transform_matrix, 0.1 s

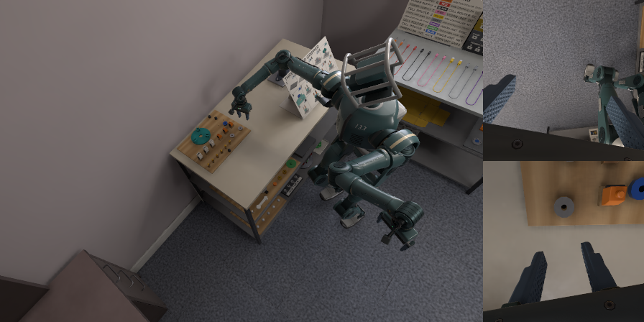R 426 -541 91, 1 -3 -100, 57 -82 3, 43. L 313 475 379, 0 0 -100, 0 -100 0, 110. Base. Camera 800 590 1548, -13 -51 -85, -87 47 -15
right matrix: 0.824 0.566 0.011 0.426 0.566 -0.824 -0.025 -0.541 -0.005 0.027 -1.000 0.091; gripper: 0.043
left matrix: 1.000 0.000 0.001 0.313 0.000 -1.000 0.000 0.475 0.001 0.000 -1.000 0.379; gripper: 0.110
base: 0.000 0.000 0.000

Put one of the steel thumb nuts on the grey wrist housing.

right matrix: 0.824 0.566 0.010 0.455 0.566 -0.824 -0.025 -0.535 -0.006 0.027 -1.000 0.055
left matrix: 1.000 0.000 0.000 0.314 0.000 -1.000 0.000 0.475 0.000 0.000 -1.000 0.379
